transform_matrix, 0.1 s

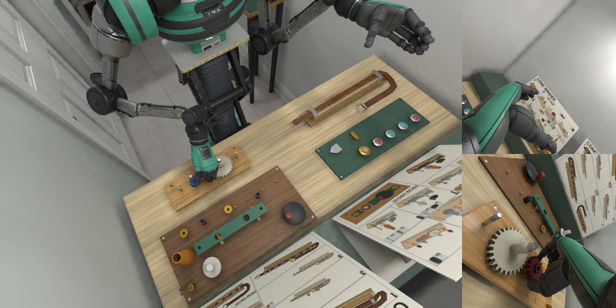R 378 -251 42, -2 -39 -92, 100 1 -2, 27, tips 16 16 125, 15 72 125, 6 45 63, -10 42 56, -22 41 51. L 486 260 391, 80 -60 -5, -60 -80 -2, 96, tips 15 12 123, 21 -106 124, 4 -106 125, -13 -107 122, -28 -104 102. Base. Camera 684 -247 770, -40 14 -91, 51 86 -9
right matrix: -0.022 1.000 -0.015 0.378 0.920 0.014 -0.392 -0.251 -0.392 -0.023 -0.920 0.042; gripper: 0.027; thumb: 0.016 0.016 0.125; index: 0.015 0.072 0.125; middle: 0.006 0.045 0.063; ring: -0.010 0.042 0.056; little: -0.022 0.041 0.051
left matrix: 0.022 -0.598 0.801 0.486 -0.047 -0.801 -0.596 0.260 0.999 -0.025 -0.046 0.391; gripper: 0.096; thumb: 0.015 0.012 0.123; index: 0.021 -0.106 0.124; middle: 0.004 -0.106 0.125; ring: -0.013 -0.107 0.122; little: -0.028 -0.104 0.102
base: 0.000 0.000 0.000

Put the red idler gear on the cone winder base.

right matrix: -0.022 1.000 -0.015 0.378 0.920 0.015 -0.392 -0.251 -0.392 -0.022 -0.920 0.037; gripper: 0.012; thumb: 0.017 0.033 0.121; index: 0.017 0.056 0.121; ring: -0.011 0.042 0.056; little: -0.021 0.041 0.051
